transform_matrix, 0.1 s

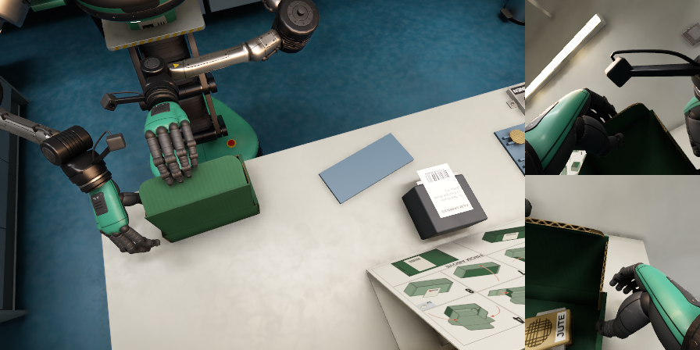R 615 -92 937, 15 45 -88, 98 -21 6, 63, tips 16 7 124, 21 86 125, 4 85 126, -13 86 121, -28 89 109. L 584 -5 1068, 85 2 -52, -52 -1 -85, 26, tips 15 -27 124, 21 -68 125, 4 -67 126, -13 -67 122, -28 -69 109. Base. Camera 844 94 1565, -39 10 -92, 29 96 -2
right matrix: 0.161 0.976 0.149 0.615 0.865 -0.212 0.454 -0.092 0.475 0.056 -0.878 0.937; gripper: 0.063; thumb: 0.016 0.007 0.124; index: 0.021 0.086 0.125; middle: 0.004 0.085 0.126; ring: -0.013 0.086 0.121; little: -0.028 0.089 0.109
left matrix: 0.026 -0.522 0.852 0.584 -1.000 -0.014 0.022 -0.005 0.000 -0.853 -0.523 1.068; gripper: 0.026; thumb: 0.015 -0.027 0.124; index: 0.021 -0.068 0.125; middle: 0.004 -0.067 0.126; ring: -0.013 -0.067 0.122; little: -0.028 -0.069 0.109
base: 0.000 0.000 0.000

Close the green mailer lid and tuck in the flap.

right matrix: 0.157 0.975 0.159 0.615 0.874 -0.212 0.438 -0.093 0.461 0.070 -0.885 0.920; gripper: 0.068; thumb: 0.004 0.003 0.123; middle: 0.004 0.086 0.126; little: -0.028 0.088 0.109
left matrix: 0.026 -0.538 0.842 0.583 -1.000 -0.014 0.023 -0.005 -0.001 -0.843 -0.538 1.068; gripper: 0.027; thumb: 0.015 -0.025 0.124; middle: 0.004 -0.068 0.125; ring: -0.013 -0.069 0.122; little: -0.028 -0.071 0.109
